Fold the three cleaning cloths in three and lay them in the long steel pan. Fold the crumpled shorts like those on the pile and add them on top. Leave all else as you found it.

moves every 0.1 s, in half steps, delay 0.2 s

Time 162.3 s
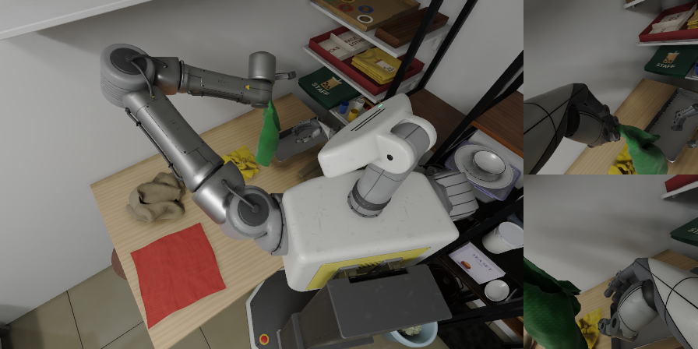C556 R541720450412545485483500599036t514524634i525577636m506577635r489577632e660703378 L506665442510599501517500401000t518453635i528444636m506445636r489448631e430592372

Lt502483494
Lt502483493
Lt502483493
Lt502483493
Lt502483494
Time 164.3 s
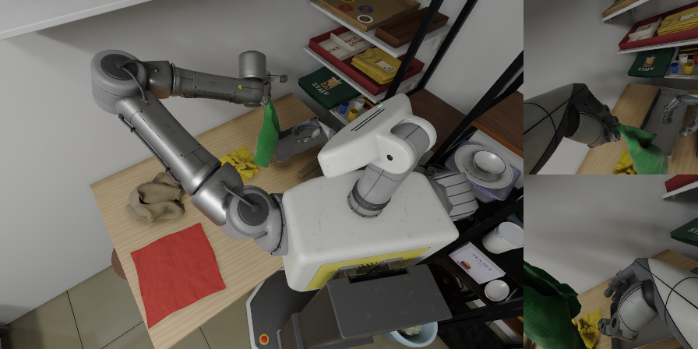C556 R541720450412545485483500599036t514524634i525577636m506577635r489577632e660703378 L505665442510599499493500400000t518453635i528444636m506445636r489448631e426593368

L499498496502520499500t502483494
L498498497502520499500t502483493
L498498497500520500500t502484493e499496496
L498498497500520500500t502484493
L500498497500520500500t502483494
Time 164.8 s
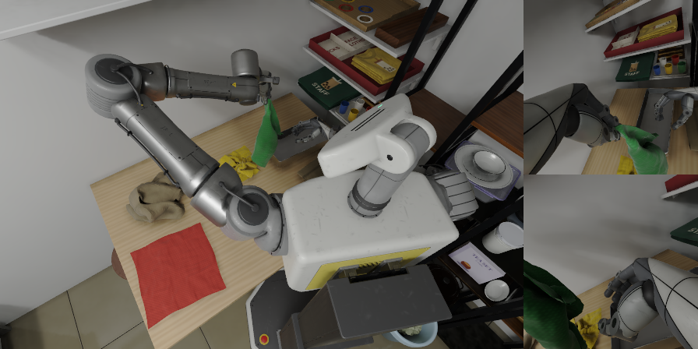C556 R541720450412545485483500599036t514524634i525577636m506577635r489577632e660703378 L505665442510599498476500403000t518453635i528444636m506445636r489448631e424594366

L500498497500520500500t502483494
L499498496500520500500t502483494
L499498496500520500500t502483494
L499498496500520500500t502483494
L500498497500522500500t502483494
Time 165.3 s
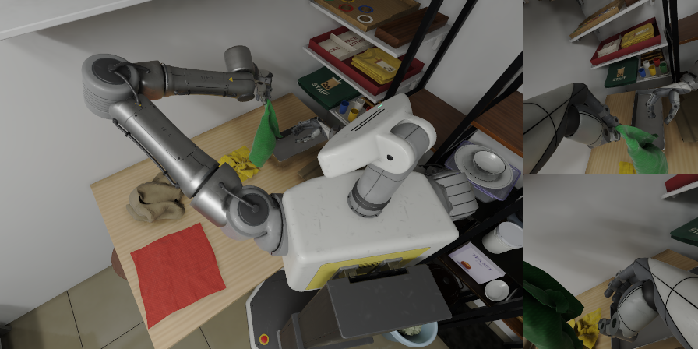C556 R541720450412545485483500599036t514524634i525577636m506577635r489577632e660703378 L505665442509600496459500409000t518454635i528445636m506445636r489448631e423593365

L500498497500522500500t502483494
L500498497500520500500t502483494
L499498496500520500500t502483493e505496504
L499500496500520500500t502484493
L499498496500520500500t502484494
